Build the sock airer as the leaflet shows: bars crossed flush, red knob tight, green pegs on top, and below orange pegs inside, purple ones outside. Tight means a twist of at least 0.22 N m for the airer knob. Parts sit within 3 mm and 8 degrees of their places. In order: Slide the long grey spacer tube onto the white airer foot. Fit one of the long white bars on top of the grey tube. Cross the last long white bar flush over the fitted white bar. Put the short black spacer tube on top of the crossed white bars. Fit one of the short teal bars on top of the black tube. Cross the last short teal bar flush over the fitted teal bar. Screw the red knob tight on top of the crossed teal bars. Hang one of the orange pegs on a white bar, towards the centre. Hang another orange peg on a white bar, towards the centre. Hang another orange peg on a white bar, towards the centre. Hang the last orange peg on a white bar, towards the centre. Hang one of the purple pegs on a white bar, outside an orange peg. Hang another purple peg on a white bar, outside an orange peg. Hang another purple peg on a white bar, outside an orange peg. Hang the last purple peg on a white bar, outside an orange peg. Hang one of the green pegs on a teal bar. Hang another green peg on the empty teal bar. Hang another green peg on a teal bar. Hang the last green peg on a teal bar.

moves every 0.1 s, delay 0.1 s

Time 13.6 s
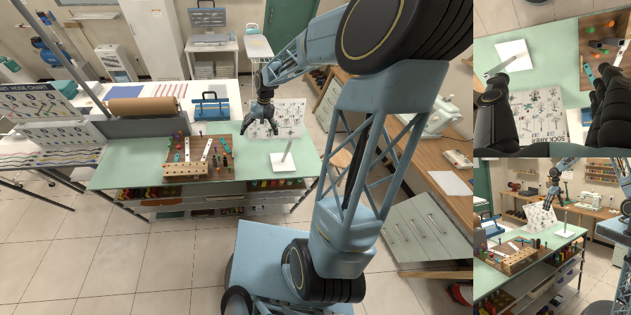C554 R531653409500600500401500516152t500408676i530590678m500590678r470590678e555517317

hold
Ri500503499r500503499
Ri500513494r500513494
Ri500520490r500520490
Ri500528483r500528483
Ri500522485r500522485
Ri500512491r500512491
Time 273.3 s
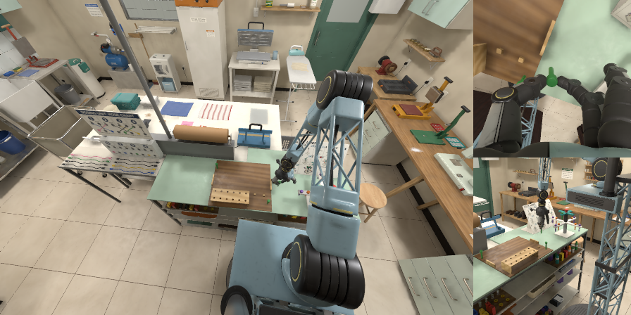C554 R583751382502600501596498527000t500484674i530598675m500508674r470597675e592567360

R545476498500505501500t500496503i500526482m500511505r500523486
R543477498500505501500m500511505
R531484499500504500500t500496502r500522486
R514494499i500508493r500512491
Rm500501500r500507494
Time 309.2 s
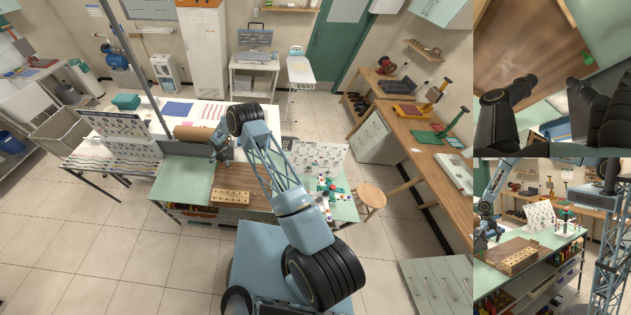C554 R472762428508600503424505565052t500461676i530624658m500537678r470625657e511603369

R465517526498472509500
R474514521499479507500
R482510516499486505500
R490505509500493503500
R497502502500497502500
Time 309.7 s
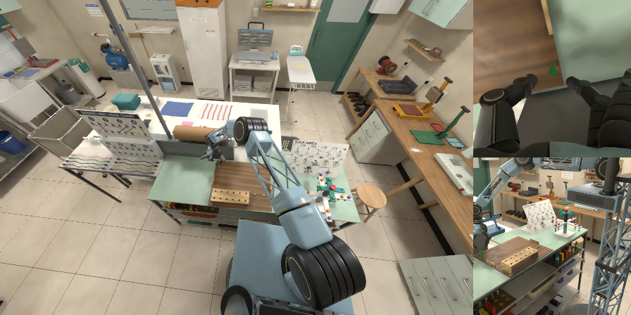C554 R459768438499600500407499536052t500461676i530624658m500537678r470625657e515621373

R500500500
hold
R500502500t500501500m500499500
R500510499t500505500m500495500
R500518498t500508500m500492500
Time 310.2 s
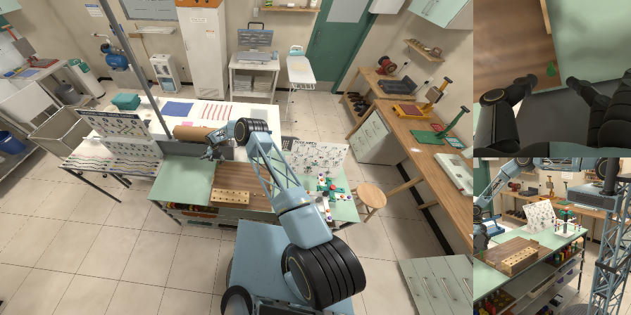C554 R459770438497600501406497535050t500462676i530624658m500535678r470625657e516622373

R500522498500499499500t500511500m500489500
R499519499t500512500m500489500
R499512499t500512500m500489500
Rt500502500m500499500
Rt500504499i500499500m500494498r500498502
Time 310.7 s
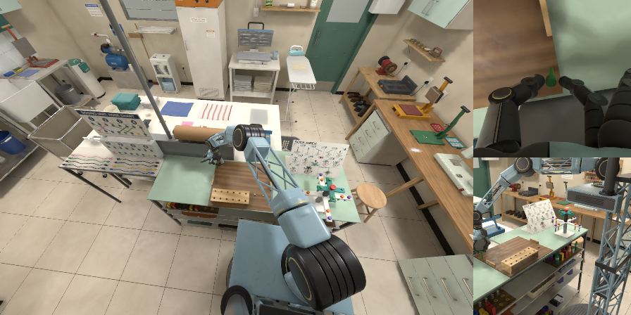C554 R458778437498600500406498534021t500476676i530624658m500521678r470625657e514630372

Rt500501500i500501499m500499500r500500499
Rt500504500i500502498m500496500r500500499
Rt500504500r500501499
Rt500501500m500500501
Rt500503499i500502498m500495498r500499501
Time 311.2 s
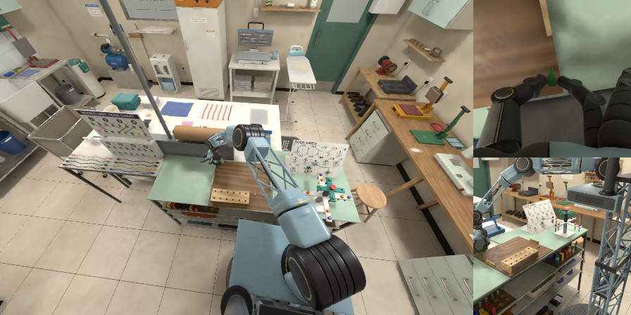C554 R458778437498600501406498534018t500478676i530622660m500520678r470625656e514630372

Rt500506497i500498501m500488495r500493506
Rt500509496i500494505m500484493r500493506
R501500499i500492506m500486495r500492506
Rt500509497i500494504m500486495r500492506
R501500500i500496503r500492506
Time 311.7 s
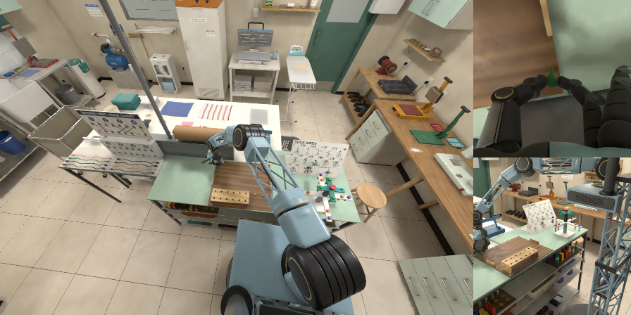C554 R458778437498600501406498534015t500480675i530610669m500518677r470615664e514629372

Ri500499501r500492505
Rr500492505
Rr500492505
R502494499r500492505
R504483499501501500500i500499500r500492505
